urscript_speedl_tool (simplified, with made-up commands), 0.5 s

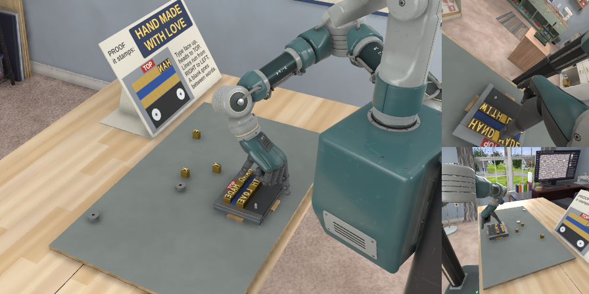R 100 811 1001, -10 99 5, 88 12 -46, 71, tips 15 -12 123, 15 105 124, 6 44 74, -10 40 66, -22 39 60. Camera 885, 0 58 82, 100 0 0

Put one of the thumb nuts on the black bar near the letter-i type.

speedl(in_tool([-0.024, -0.087, 0.000, -0.06, -0.04, -0.49]), a=5)
rq_move(141)
set_thumb([0.001, 0.046, 0.002])
set_index([0.000, -0.037, 0.001])
set_middle([0.000, 0.000, 0.000])
set_ring([0.000, 0.000, 0.000])
set_little([0.000, 0.000, 0.000])
